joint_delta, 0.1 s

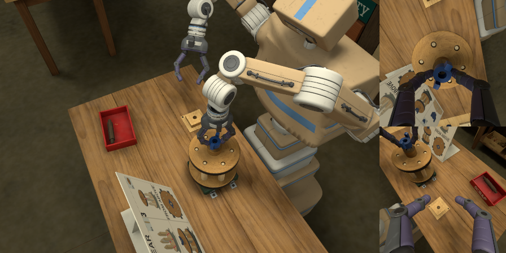R joints 151 50 -113 132 -48 16 -134, 385 -161 244, 43 48 -77, 75 -67 0, 50, tips 0 -33 146, 0 33 146. L joints 141 -5 -122 72 -72 55 143, 421 89 209, 0 0 -100, -94 33 0, 31, tips 0 23 145, 0 -24 146. Torso joints 384. Base. Camera 719 543 1044, -25 -53 -81, -89 45 -2

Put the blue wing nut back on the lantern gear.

R500500500500500500500501i500500500 L525495452526583529281485t500475490i500535484
